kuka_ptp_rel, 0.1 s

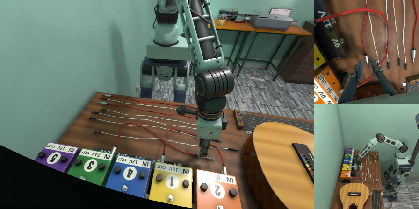R joints -3 56 16 77 -8 46 -67, 616 172 68, 2 13 -99, -100 9 0, 27. Torso joints 398. Base. Camera 908 25 545, -72 -6 -69, -9 100 1

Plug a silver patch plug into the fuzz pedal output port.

PTP_REL {A1 -0.13, A2 0.18, A3 -0.04, A4 -0.08, A5 -0.03, A6 -0.12, A7 0.09}
